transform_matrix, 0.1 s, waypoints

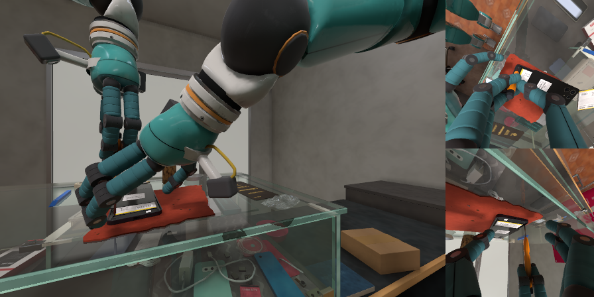R 429 -7 47, 56 46 -69, -63 77 0, 85, tips 0 -51 145, 12 51 147, -12 51 147. L 462 31 109, -1 1 -100, 89 47 0, 0, tips 0 3 143, 12 -6 145, -12 -5 145. Base. Head -22 0. Camera 191 -34 113, 92 -38 0, -38 -92 0
right matrix: -0.532 -0.634 0.561 0.429 -0.437 0.773 0.459 -0.007 -0.725 -0.001 -0.689 0.047; gripper: 0.085; thumb: 0.000 -0.051 0.145; index: 0.012 0.051 0.147; middle: -0.012 0.051 0.147
left matrix: -0.465 0.885 -0.007 0.462 0.885 0.465 0.009 0.031 0.011 -0.002 -1.000 0.109; gripper: 0.000; thumb: 0.000 0.003 0.143; index: 0.012 -0.006 0.145; middle: -0.012 -0.005 0.145
base: 0.000 0.000 0.000
head: -0.391 0.001

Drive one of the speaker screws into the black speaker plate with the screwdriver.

right matrix: -0.531 -0.630 0.567 0.429 -0.435 0.777 0.456 -0.008 -0.727 -0.005 -0.686 0.046; thumb: 0.000 -0.052 0.146
left matrix: -0.868 0.497 -0.007 0.460 0.497 0.868 0.003 0.033 0.007 0.000 -1.000 0.108; thumb: 0.000 0.000 0.142; index: 0.012 -0.003 0.144; middle: -0.012 -0.004 0.144
head: -0.391 -0.009
